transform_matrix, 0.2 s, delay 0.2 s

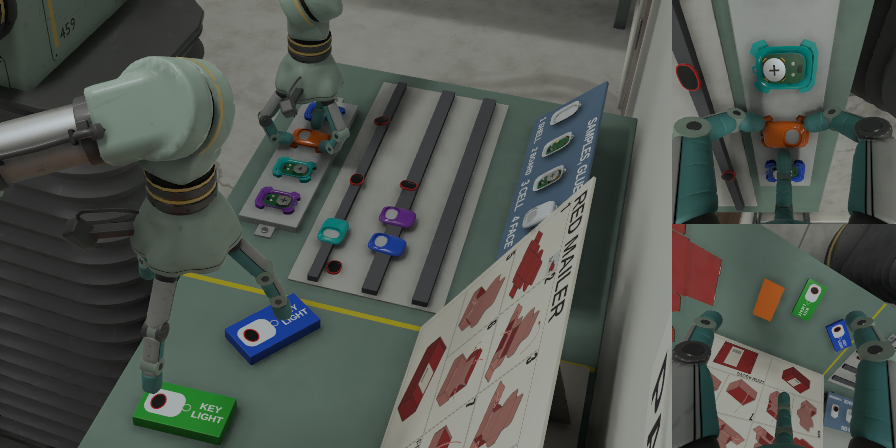R 464 -411 220, 0 0 -100, 0 100 0, 142, tips 0 -82 147, 71 41 147, -71 41 147. L 356 143 7, 0 0 -100, -83 -55 0, 48, tips 0 32 133, 28 -16 133, -27 -16 133. Camera 821 -1009 946, -26 70 -66, 93 36 2
right matrix: -1.000 0.002 -0.003 0.464 0.002 1.000 0.001 -0.411 0.003 0.001 -1.000 0.220; gripper: 0.142; thumb: 0.000 -0.082 0.147; index: 0.071 0.041 0.147; middle: -0.071 0.041 0.147
left matrix: 0.551 -0.834 0.004 0.356 -0.834 -0.551 -0.002 0.143 0.004 -0.002 -1.000 0.007; gripper: 0.048; thumb: 0.000 0.032 0.133; index: 0.028 -0.016 0.133; middle: -0.027 -0.016 0.133

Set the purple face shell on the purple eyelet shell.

right matrix: -1.000 0.002 -0.004 0.464 0.002 1.000 0.002 -0.410 0.004 0.002 -1.000 0.220
left matrix: 0.551 -0.834 0.004 0.363 -0.834 -0.551 -0.002 0.139 0.004 -0.002 -1.000 0.020
